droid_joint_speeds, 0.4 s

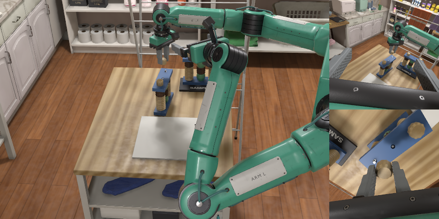R joints 85 26 -75 46 -102 96 -140, 797 -301 216, 0 0 -100, 35 94 0, 28. L joints 64 36 -23 134 -121 77 33, 523 105 536, 71 -67 -20, -68 -73 2, 110. Torso joints 722. Base. Camera 136 1229 1135, 32 -75 -58, -93 -38 -3

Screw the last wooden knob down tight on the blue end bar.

[0.00, 0.00, -0.02, -0.04, 0.01, -0.04, -0.52, 0.84, 0.00, 0.00, 0.00, 0.00, 0.00, 0.00, 0.00, 0.00, 0.000, 0.000, 0.000, 0.000]
